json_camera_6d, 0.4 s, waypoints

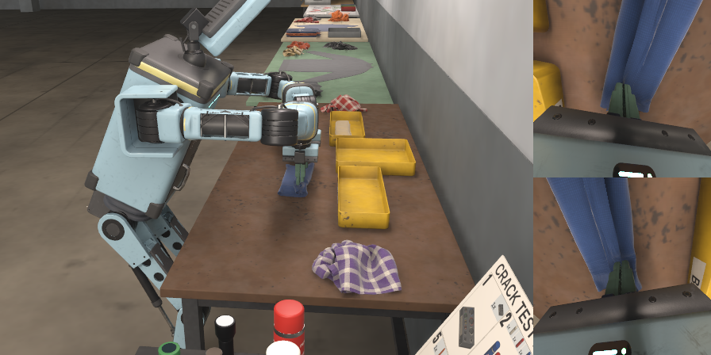R 109 11 1792, 1 93 37, 99 4 -13, 2. L 132 -47 1937, 2 93 37, -99 -3 13, 2. Base. Camera 701, -1 -93 -37
{"right": {"position": [0.109, 0.011, 1.792], "rotation": [0.131, -0.371, 0.919, 0.991, 0.040, -0.125], "gripper": 0.002}, "left": {"position": [0.132, -0.047, 1.937], "rotation": [-0.134, 0.367, -0.921, -0.991, -0.031, 0.132], "gripper": 0.002}, "base": [0.000, 0.000, 0.000]}

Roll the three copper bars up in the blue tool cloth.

{"right": {"position": [0.114, -0.018, 1.780], "rotation": [0.131, -0.369, 0.920, 0.991, 0.038, -0.126], "gripper": 0.000}, "left": {"position": [0.136, -0.077, 1.925], "rotation": [-0.134, 0.367, -0.921, -0.991, -0.030, 0.133], "gripper": 0.000}, "base": [0.000, 0.000, 0.000]}
